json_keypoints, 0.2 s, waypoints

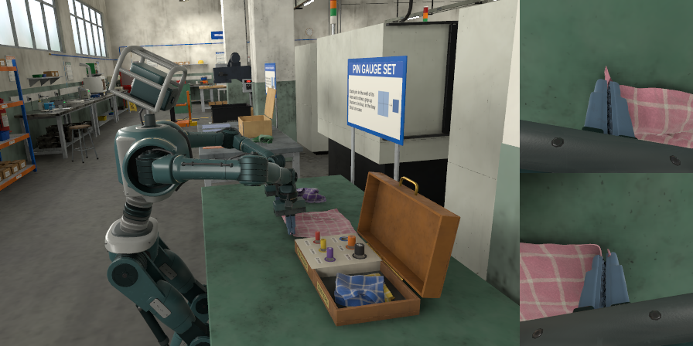R 501 -94 35, 5 1 -100, -100 -1 -5, 2. L 505 138 35, 5 1 -100, 100 0 5, 2. Base. Camera 208 -1462 634, 13 96 -26, 99 -15 -5
{"right": {"points": [494.5, -94.9, 154.3, 512.1, -94.0, 35.1, 489.9, -94.3, 33.9]}, "left": {"points": [499.2, 136.9, 154.8, 516.3, 138.4, 35.5, 494.7, 138.4, 34.4]}, "base": [0.0, 0.0, 0.000]}

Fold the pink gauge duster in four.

{"right": {"points": [472.8, -94.2, 158.5, 484.1, -93.3, 38.6, 463.6, -93.6, 38.4]}, "left": {"points": [468.3, 138.2, 157.6, 487.5, 139.8, 38.7, 467.6, 139.8, 37.2]}, "base": [0.0, 0.3, 0.000]}
